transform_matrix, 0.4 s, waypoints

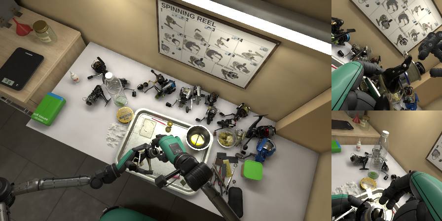R 525 -2 269, -11 37 -92, 78 61 16, 20, tips 15 29 124, 24 64 125, 6 65 125, -10 40 66, -21 39 59. L 496 15 173, 20 -98 -5, -98 -20 -1, 75, tips 15 -1 125, 23 -94 125, 6 -88 125, -10 -43 54, -22 -42 51. Base. Camera 399 -78 1039, 34 12 -93, 35 -94 0
right matrix: -0.616 0.780 -0.105 0.525 0.703 0.605 0.373 -0.002 0.355 0.156 -0.922 0.269; gripper: 0.020; thumb: 0.015 0.029 0.124; index: 0.024 0.064 0.125; middle: 0.006 0.065 0.125; ring: -0.010 0.040 0.066; little: -0.021 0.039 0.059
left matrix: 0.001 -0.980 0.201 0.496 -0.053 -0.201 -0.978 0.015 0.999 -0.009 -0.053 0.173; gripper: 0.075; thumb: 0.015 -0.001 0.125; index: 0.023 -0.094 0.125; middle: 0.006 -0.088 0.125; ring: -0.010 -0.043 0.054; little: -0.022 -0.042 0.051
base: 0.000 0.000 0.000

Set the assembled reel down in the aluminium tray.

right matrix: -0.990 0.091 -0.111 0.526 0.047 0.938 0.344 -0.002 0.135 0.335 -0.932 0.269; gripper: 0.021; little: -0.021 0.039 0.058
left matrix: -0.001 -0.979 0.202 0.497 -0.053 -0.202 -0.978 0.015 0.999 -0.012 -0.052 0.173; gripper: 0.060; thumb: 0.018 -0.040 0.121; index: 0.021 -0.066 0.124; middle: 0.005 -0.079 0.125; ring: -0.010 -0.043 0.056; little: -0.021 -0.042 0.051
